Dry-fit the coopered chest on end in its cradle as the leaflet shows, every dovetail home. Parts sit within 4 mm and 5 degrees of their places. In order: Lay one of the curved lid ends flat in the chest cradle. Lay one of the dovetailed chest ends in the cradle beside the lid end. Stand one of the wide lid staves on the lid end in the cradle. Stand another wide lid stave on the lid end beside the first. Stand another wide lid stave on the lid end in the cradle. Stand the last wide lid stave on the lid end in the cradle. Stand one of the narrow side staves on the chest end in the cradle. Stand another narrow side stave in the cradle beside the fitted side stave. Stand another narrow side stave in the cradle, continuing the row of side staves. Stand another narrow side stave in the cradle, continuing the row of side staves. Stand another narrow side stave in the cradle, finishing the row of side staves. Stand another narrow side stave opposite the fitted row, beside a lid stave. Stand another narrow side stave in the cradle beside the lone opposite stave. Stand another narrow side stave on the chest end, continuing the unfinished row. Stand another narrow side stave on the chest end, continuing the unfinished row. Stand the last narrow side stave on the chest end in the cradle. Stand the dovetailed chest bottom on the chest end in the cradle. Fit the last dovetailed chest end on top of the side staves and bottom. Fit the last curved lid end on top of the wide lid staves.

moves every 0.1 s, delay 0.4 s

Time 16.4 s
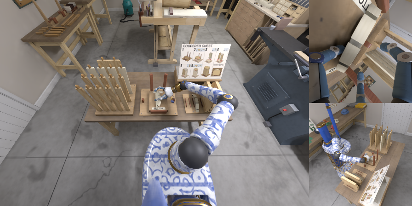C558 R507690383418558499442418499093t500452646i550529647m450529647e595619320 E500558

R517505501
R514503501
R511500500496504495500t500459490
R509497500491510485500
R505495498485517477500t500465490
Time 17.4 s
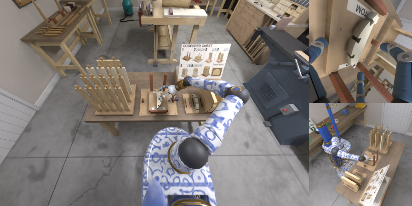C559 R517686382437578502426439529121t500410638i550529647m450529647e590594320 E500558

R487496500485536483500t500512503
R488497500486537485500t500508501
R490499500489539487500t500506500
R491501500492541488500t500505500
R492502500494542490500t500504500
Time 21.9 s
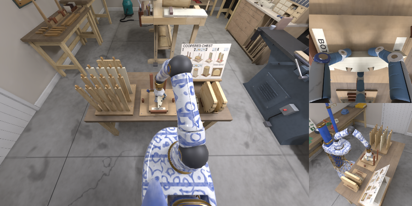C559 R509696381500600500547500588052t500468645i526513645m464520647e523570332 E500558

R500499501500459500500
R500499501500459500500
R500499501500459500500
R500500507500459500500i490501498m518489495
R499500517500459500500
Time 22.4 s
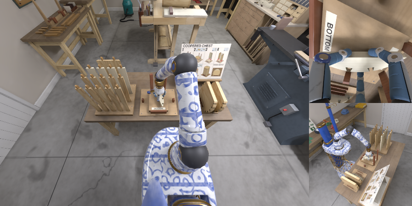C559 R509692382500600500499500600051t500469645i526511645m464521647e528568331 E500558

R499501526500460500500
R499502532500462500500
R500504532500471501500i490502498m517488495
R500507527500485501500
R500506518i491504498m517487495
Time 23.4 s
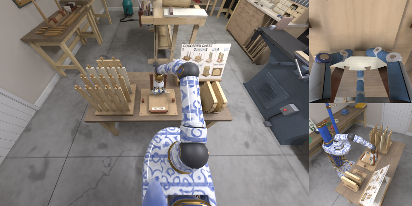C559 R509695400500600499414500551048t500471645i523509644m463520647e536585340 E500558

hold
hold
R500499500i492506499
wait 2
Ri493499498m520490495
hold
R499500500500500499500
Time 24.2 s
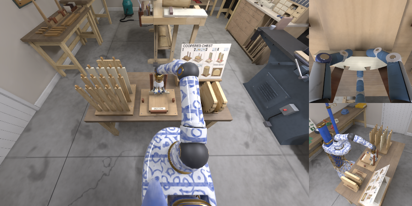C559 R509695400500600500414500551048t500471645i523511645m463520647e536584340 E500558

R495501499501499497500
R491503499503498496500
R493503501i492502498m518488495
R498502503501500498500
R500501503
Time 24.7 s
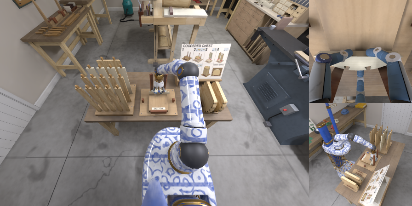C559 R508695400501600500414500551048t500471645i524509645m464521647e535585340 E500558

R500500502500500500500
hold
Ri491503498m517488495
hold
hold
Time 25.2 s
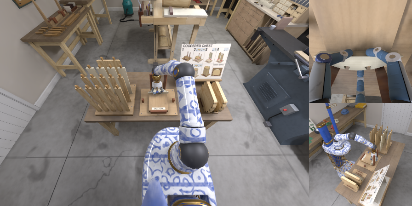C559 R506696401505600503413503550048t500471645i524509644m464521647e532585340 E500558

R501499497501502500500
R501499494501504499500
R501500496
R500501501501501500500
R500501503
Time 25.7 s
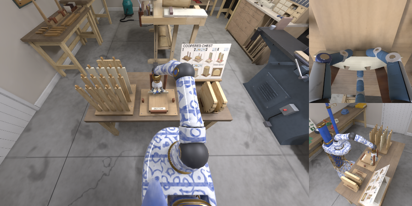C559 R506696401504600503414502551048t500471645i523510644m463520647e532585340 E500558

R500500502
hold
hold
R500500500
hold
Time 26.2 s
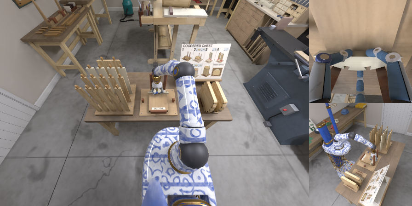C559 R506696401505600504415502553048t500471645i523509644m463520647e531584340 E500558

hold
Ri491504498m518487495
R500501500
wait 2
R499500496499498500500i494499498m520491495
R499499493499497500500
R500500496
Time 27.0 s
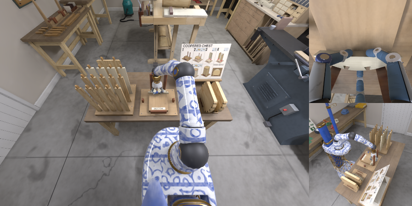C559 R506696401505600504415502553048t500471645i522510644m462520647e531584340 E500558

R500501501
R500501503i492502498m518488495
R500501503
R500501502
hold
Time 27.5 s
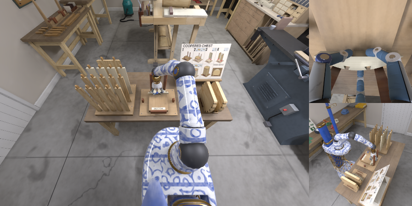C559 R506696400505600504414502551048t500471645i524508644m464521647e531584339 E500558

hold
R500500499500502501500i491503497m517488495
R500499497501504501500
R500500499e502499500
R500501502500501500500e502504502
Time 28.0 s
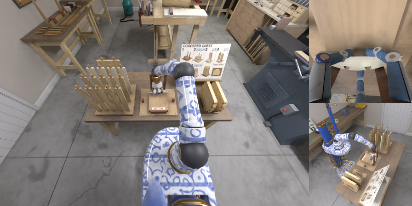C559 R506696401505600504414502551048t500471645i524508644m464521647e531584340 E500558

R500502504e501506502
R500501503e499503501
Re500502501
Ri491504498m517488495
hold
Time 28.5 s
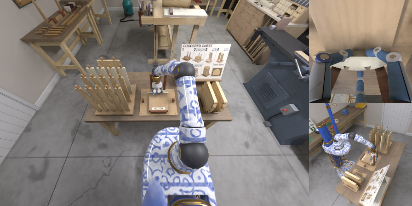C559 R506697401504600504416501554048t500471645i523509644m463520647e532585340 E500558

hold
Rt500502499i496501499m509494498
Rt500499500i500499500m501500500
Ri501500500m500501500
Rt500498500i502501500m500501500
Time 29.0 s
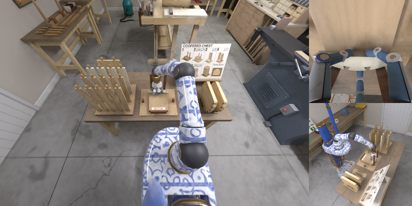C559 R506697401504600504416501554048t500471645i523510644m462520647e532585340 E500558

Rt500498500i503502500m499501500
Rt500497500i503502500m498501500
Rt500488501i512509502m494504500
Rt500488501i512511502
Rt500490501i511510502m497503499
Rt500495501i506506501m501500499
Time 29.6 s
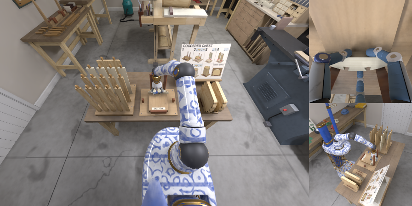C559 R506697401504600504416501554053t500469645i525510644m460522647e532585340 E500558

Ri503503501m503499500
Rm504498500
Rm504498500
hold
R500493500
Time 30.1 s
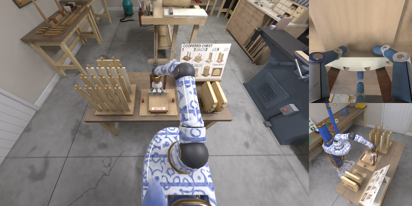C559 R506697401504600504416501554076t500456646i538521646m457525646e532585340 E500558

R500481500
R505471490
R514468471
R523472455
R531478447500499499500
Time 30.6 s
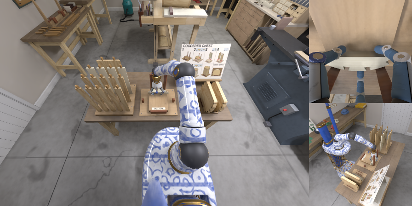C559 R506695401504600504416501554074t500455647i539522647m460523646e532583339 E500558

R540484447500496499500
R549487452500493500500
R555488457501490500500
R557488461501489499500
R558488461501489499500
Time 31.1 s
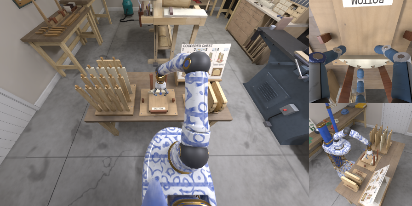C559 R516681382505600506415501553074t500455647i539522647m461523646e540559324 E500558

R558489462501489499500
R558489462502488499500
R557488463502488499500e530487457
R558491464501489499500e531491458
R561495467501490500500e531497462
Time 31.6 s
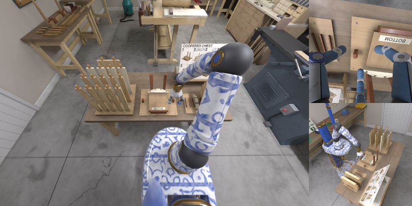C559 R544675360503599510407500536074t500455647i539522647m461523646e555545305 E500558

R563502473501490500500e533504468
R565510478502491499500e539512475
R565515483502492499500e542519479
R563518487501493499500
R554517490501494499500
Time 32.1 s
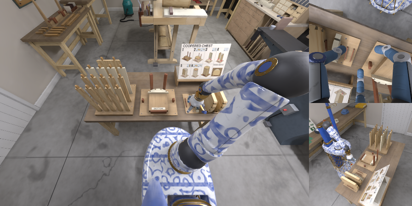C559 R575670341501599514401499516074t500455647i539522647m461523646e572542284 E500558

R541513493501496499500
R526507496501498499500
R511503498500499499500
hold
hold
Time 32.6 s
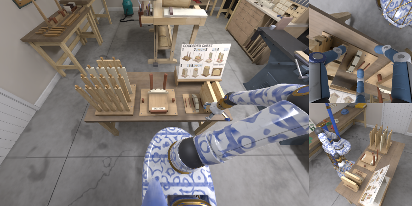C559 R605678333500599517400499503074t500455647i539522647m461523646e591553273 E500558

hold
hold
R500504507503500500500t500505500i495498500m504498500
R500509514507500500500
R499513520510500500500t500505500m504498500
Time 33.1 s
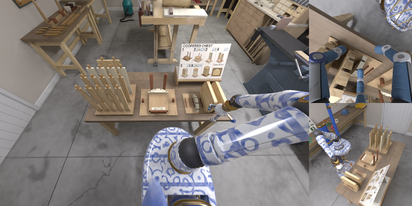C559 R610680332500598517400500501074t500455647i539522647m461523646e593554273 E500558

R499515522512500500500t500505500i496497500m504498500
R499515523512500500500t500505500i496497500m504497500
R499515522512501500500t500505500i496497500m504497500
R500513520511501500500t500505500i495498500m504497500
R500510516509500500500t500505500i495498500m504498500
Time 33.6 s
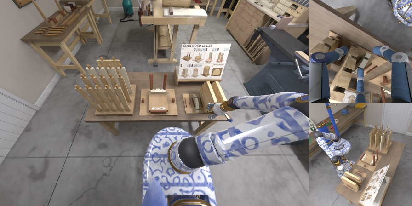C559 R610685340500595530400500501064t500461647i534520647m465521647e596559275 E500558

R500506509t500505500i496498500m504498500
R500502503502500499500t500500499i496497500m504498500
Rt500499500i496497500m504498500
Ri496497500m504498500
Ri496498500m504498500
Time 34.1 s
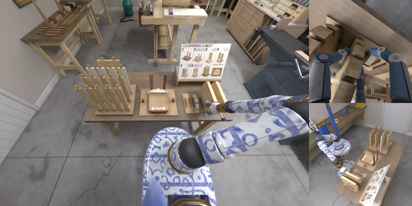C559 R610691350500589545400500501049t500468647i527516647m471517647e600565279 E500558

Ri495498500m504498500
Ri496498500m504498500
Ri496497500m504498500
Ri496497500m504498500
Ri496497500m504497500
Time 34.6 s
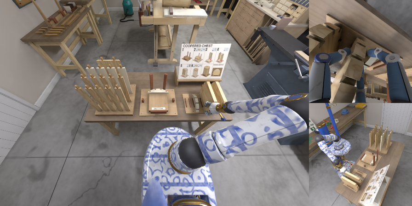C559 R610691349501589545400500501042t500466647i522513647m476514646e600565280 E500558

Ri495498500m504497500
Ri495498500m504497500
Ri495498500m504498500
Ri495497500m504498500
Ri495497500m504498500
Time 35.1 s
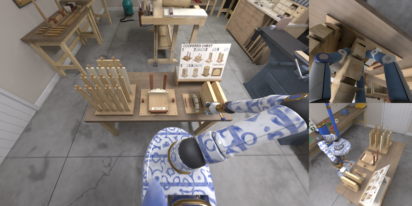C559 R610691349501589545400500501033t500466647i516509647m481511647e600565280 E500558

Ri495497500m504498500
Ri500499500m504498500
Ri501500499m505497500
Rm505497500
Rm505497500
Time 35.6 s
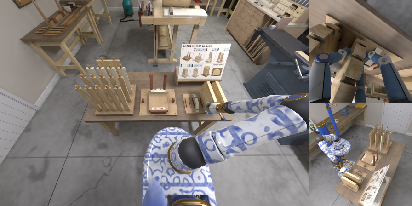C559 R610691349501589545400500501024t500466647i510506648m487507647e600565280 E500558

Rm505497500
R499498500t500501500m504497499
R499490503499500500500t500512496i488492493m513492491
R500481506497500500500t500523492i476486483m523486480
R500472508496500501500t500530486i470482473m529482471
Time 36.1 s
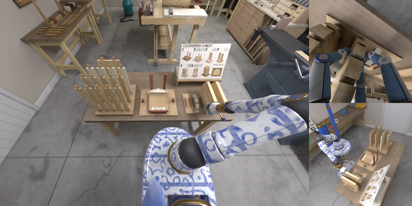C559 R610691349501589545400500501021t500466647i511507646m492505648e600565280 E500558

R499466510495500501500i472484475m527482473
R499462510495500500500t500529487i472484475m528482473
R499462511495500500500i472484476
R499463512495499500500
R500463512495499500500
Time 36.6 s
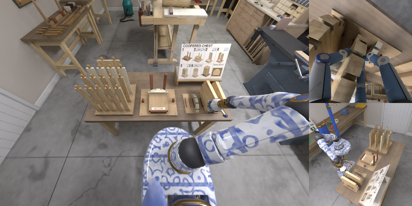C559 R610680353500592540400500502013t500469646i507504644m497504645e597560276 E500558

R500463512496500500500
R499463511496500500500
R499463511496500500500
R499463511496500500500
R500463511496500500500
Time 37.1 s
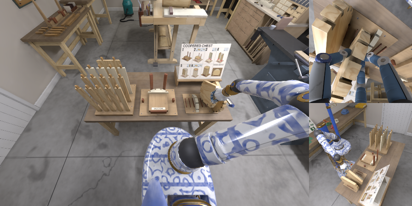C559 R610660358501595531400500502013t500469646i506504644m497504645e591554275 E500558

R500464511496499500500
R500468509497499501500
R499476507498500500500
R500486504
hold
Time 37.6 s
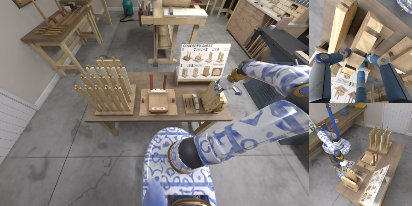C559 R610642364501597523400500502013t500469646i506504644m497504645e586550278 E500558

hold
hold
R498498500500500501500
R495497501500500503500
R492495501500500505500
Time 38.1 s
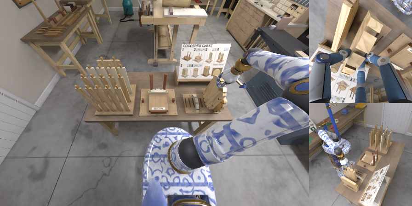C559 R610635366500598521400500502013t500469646i506504644m497504645e585549279 E500558

R488493501500499507500
R483491501500499511500
R479490502500500514500
R475491502500500517500
R472492503500499518500
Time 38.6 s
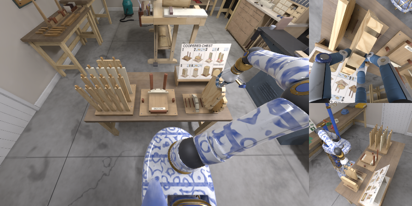C559 R607634366494598520400493501013t500469646i506504644m497504645e586550279 E500558

R470494503500499519500
R468498503500499520500
R467504502500500521500
R466510502500500521500
R466516502500499521500e523529502
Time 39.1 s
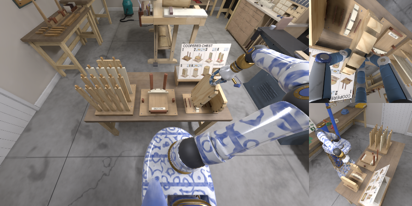C559 R592630368466592520406465500013t500469646i506504644m497504645e592555279 E500558

R465521502500499521500
R464525502500500521500t500527488
R463527502500500521500
R464528502500500521500
R464528502500499521500
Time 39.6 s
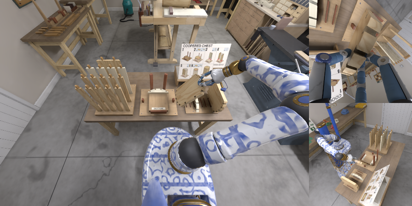C559 R573636370435573520425434500013t500470646i506505644m497505645e602567280 E500558

R463530502500499521500
R464532502499500520500
R467535501499500519500i472482475
R469536501500500518500
R473536500500500516500
